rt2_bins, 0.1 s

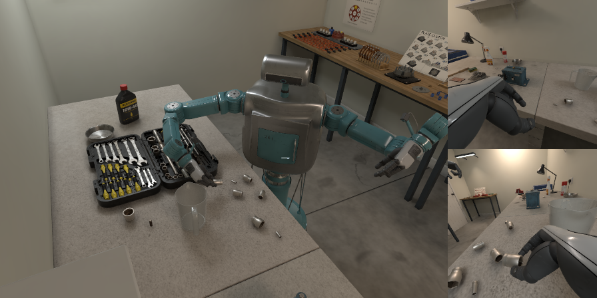R 520 -196 915, -37 63 -68, 87 50 -1, 12, tips 14 27 124, 15 64 125, 7 44 64. L 520 394 1143, -6 -61 -79, -100 9 0, 17, tips 15 -24 124, 15 -70 126, 7 -43 74. Base. Camera 1476 184 1807, -77 -27 -57, -34 94 1

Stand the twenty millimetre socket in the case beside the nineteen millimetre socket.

0 127 122 142 119 125 125 255 128 128 128 128 128 128 128 128 128 128 128 128 128 128 128 212 128 128 128 128 128 128 128 128 128 128 128 128
